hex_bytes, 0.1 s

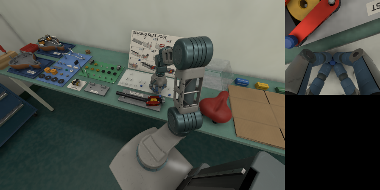R 110 655 551, 0 100 0, -13 0 99, 13, tips 0 -15 158, 16 0 158, 0 16 158, -16 0 158. Camera 1462, 0 79 61, 100 0 0

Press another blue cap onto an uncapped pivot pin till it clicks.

800800800800800800FFF8008257EB7D88007DD8007C47E582A8007DD
